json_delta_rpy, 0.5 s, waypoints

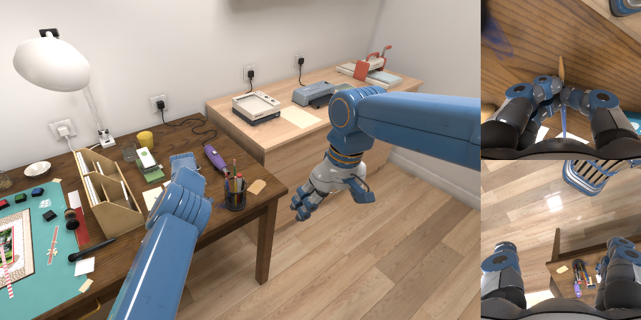R 478 -100 326, 0 0 -100, -41 91 0, 115, tips 0 -72 116, 15 70 117, -15 70 117. L 646 292 23, 6 -2 -100, -97 25 -7, 0, tips 0 11 107, 15 -8 111, -15 -8 111. Camera 65 16 747, 77 14 -62, 19 -98 0

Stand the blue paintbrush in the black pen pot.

{"right": {"position": {"x": -0.3, "y": 0.0, "z": 0.4}}, "left": {"position": {"x": -0.2, "y": 0.9, "z": 59.1}, "rotation": {"roll": -7.3, "pitch": -1.1, "yaw": 3.9}, "thumb": {"thumb_x": 0.0, "thumb_y": -2.0, "thumb_z": -1.1}, "index": {"index_x": 0.0, "index_y": 0.6, "index_z": -0.5}, "middle": {"middle_x": 0.0, "middle_y": 2.6, "middle_z": -0.8}}}
